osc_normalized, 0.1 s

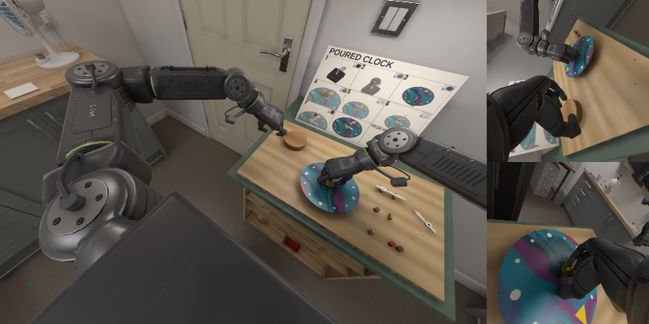R 475 -26 42, 0 0 -100, -58 82 0, 14, tips 14 19 90, 15 55 92, 5 37 62, -8 34 56, -18 33 50. L 493 204 121, 33 0 -95, -17 98 -6, 18, tips 14 -18 90, 14 -61 91, 5 -37 62, -8 -34 55, -18 -33 50. Base. Camera 114 45 502, 48 35 -80, 59 -81 0

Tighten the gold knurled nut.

[0.001, -0.004, 0.000, -0.002, 0.002, -0.256, 0.78, 0.003, 0.015, -0.006, 0.004, -0.016, -0.009, 0.000, 0.000, -0.013, 0.000, 0.000, -0.013, 0.002, 0.000, -0.010, 0.000, 0.000, 0.000, 0.000, 0.000, 0.000, 0.55, 0.000, 0.000, 0.000, 0.000, 0.000, 0.000, 0.000, 0.000, 0.000, 0.000, 0.000, 0.000, 0.000, 0.000, 0.000, 0.000, 0.000, 0.000]
